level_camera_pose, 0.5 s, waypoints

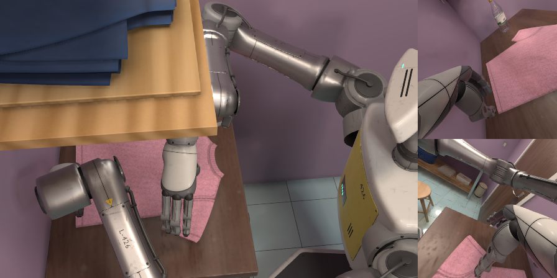R -38 866 531, 0 100 0, -13 0 -99, 104, tips 9 -10 133, 25 112 135, 6 113 135, -11 113 131. L -272 885 548, -7 100 -1, 32 1 -95, 31, tips 15 -27 134, 25 -74 135, 6 -75 135, -11 -75 131. Base. Camera 1150, 1 77 63, 100 -1 0
R490716383500600500487500401104t500500500i500500500m500500500r500500500 L432721387493600499532501405031t500500500i500500500m500500500r500500500 B500500500

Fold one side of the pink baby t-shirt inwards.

R491720382500600500484500401079t503515501i500485501m500484500r500484500 L432724386494600499531501405032m500501500
